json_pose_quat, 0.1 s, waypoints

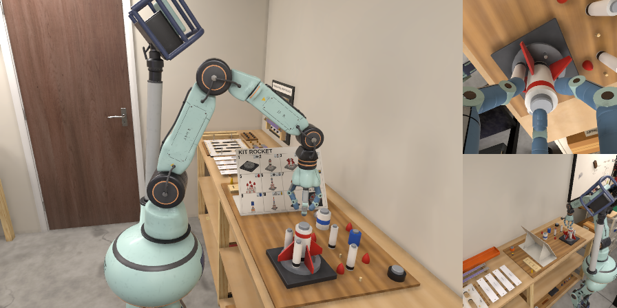R 431 -93 1075, 2 -5 -100, 57 -82 5, 38, tips 0 -27 147, 24 13 146, -24 14 146. Base. Camera -32 -922 1595, 23 91 -34, 97 -23 2
{"arm": {"position": [0.431, -0.093, 1.075], "rotation": [0.025, 0.955, 0.297, 0.003], "gripper": 0.038, "thumb": [0.000, -0.027, 0.147], "index": [0.024, 0.013, 0.146], "middle": [-0.024, 0.014, 0.146]}, "base": [0.000, 0.000, 0.000]}

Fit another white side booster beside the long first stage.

{"arm": {"position": [0.484, -0.085, 1.075], "rotation": [-0.014, 0.980, 0.198, -0.029], "gripper": 0.039, "index": [0.024, 0.014, 0.146], "middle": [-0.023, 0.013, 0.146]}}
